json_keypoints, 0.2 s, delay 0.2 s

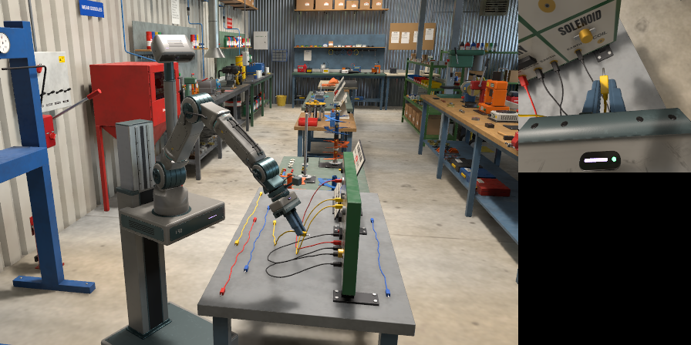R 728 -56 202, 57 7 -82, 13 -99 1, 12. Base. Camera 1415 -1191 773, -58 77 -28, 80 60 0
{"arm": {"points": [659.3, -64.4, 299.7, 725.7, -40.5, 201.4, 729.8, -72.0, 201.6]}, "base": [0.0, 0.0, 0.000]}

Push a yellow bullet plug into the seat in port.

{"arm": {"points": [718.4, -33.2, 329.5, 775.1, 6.8, 231.1, 784.1, -11.0, 231.1]}}
